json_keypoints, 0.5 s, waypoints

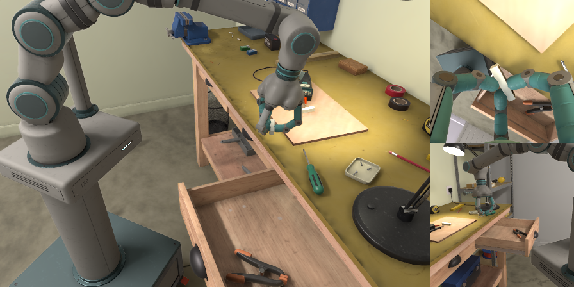R 562 283 233, -16 3 -99, 74 -66 -13, 13, tips 0 -16 160, 16 9 161, -13 4 159. Camera 746 -470 765, -34 72 -61, 90 43 0
{"arm": {"points": [580.2, 279.8, 351.5, 549.5, 293.9, 235.2, 573.7, 272.3, 230.8], "thumb": [0.0, -16.0, 159.7], "index": [16.4, 9.3, 161.2], "middle": [-12.9, 4.4, 158.6]}}

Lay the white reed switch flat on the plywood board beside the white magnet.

{"arm": {"points": [599.2, 366.0, 346.2, 579.4, 389.2, 229.7, 584.0, 370.0, 226.8], "thumb": [0.0, -12.2, 157.0], "index": [6.9, 2.8, 154.2], "middle": [-6.9, 6.4, 155.6]}}
